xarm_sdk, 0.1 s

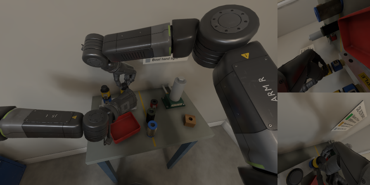R 539 -45 965, 0 0 -100, 60 -80 0, 24, tips 14 26 125, 24 65 125, 6 65 125, -10 41 57, -22 41 51. L 504 -46 928, 95 -1 -31, 1 100 0, 4, tips 15 -33 124, 16 -60 125, 7 -45 62, -10 -43 56, -22 -42 51. Base. Head -12 38. Camera 136 -17 1306, 69 -17 -70, -21 -98 3
right.set_servo_cartesian([538.9, -45.5, 964.7, 180.0, 0.0, 36.5])
right.set_gripper_position(211)
right.move_thumb(13.9, 26.2, 124.5)
right.move_index(23.6, 64.8, 124.7)
right.move_middle(6.1, 65.5, 125.1)
right.move_ring(-9.5, 41.1, 56.7)
right.move_little(-21.8, 41.2, 50.8)
left.set_servo_cartesian([504.0, -45.6, 927.8, -179.6, 71.7, -180.0])
left.set_gripper_position(38)
left.move_thumb(15.5, -33.3, 124.2)
left.move_index(15.6, -60.0, 125.2)
left.move_middle(6.8, -45.3, 62.3)
left.move_ring(-10.4, -43.3, 55.5)
left.move_little(-22.2, -41.7, 50.6)
base.move(0.0, 0.0, 0.0)
head.move(-12.4, 38.0)

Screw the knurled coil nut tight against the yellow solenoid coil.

right.set_servo_cartesian([538.6, -45.8, 963.6, 180.4, 0.3, 67.0])
right.set_gripper_position(236)
right.move_thumb(13.3, 25.8, 124.5)
right.move_index(23.6, 67.8, 124.7)
right.move_middle(6.1, 66.8, 125.1)
right.move_ring(-9.7, 41.0, 57.1)
right.move_little(-21.4, 41.3, 50.8)
left.set_servo_cartesian([503.8, -45.9, 927.3, -179.7, 71.7, -180.1])
left.set_gripper_position(0)
left.move_thumb(18.0, -47.3, 119.9)
left.move_index(17.7, -45.9, 120.3)
left.move_ring(-10.7, -43.5, 55.4)
left.move_little(-21.7, -41.7, 50.5)
base.move(-0.2, 0.0, 0.0)
